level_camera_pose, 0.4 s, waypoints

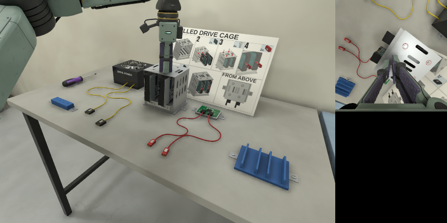R 3 204 635, 0 100 0, -6 0 100, 5. Base. Camera 368, 2 51 86, 100 -4 0
R501551409500600500494500600005 B500500500

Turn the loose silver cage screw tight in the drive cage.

R501551409500600500522500598005
